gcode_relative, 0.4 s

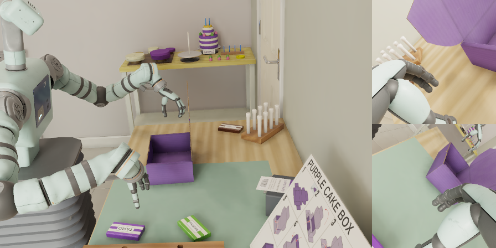R 429 -323 894, 8 3 -100, 19 98 4, 74, tips 12 -4 104, 18 83 105, 3 82 105. L 539 235 911, -2 -15 -99, -93 36 -3, 50, tips 13 -8 104, 18 -71 105, 3 -71 105. Base. Camera 552 -1316 1533, 2 92 -40, 100 -6 -8

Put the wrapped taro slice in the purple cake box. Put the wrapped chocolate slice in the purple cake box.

T1 G91 G1 X-36.5 Y-68.4 Z-5.2 A-1.3 B3.1 C-2.7 S74.2
T2 G91 G1 X29.7 Y13.7 Z-4.4 A-3.7 B1.7 C16.4 S50.2
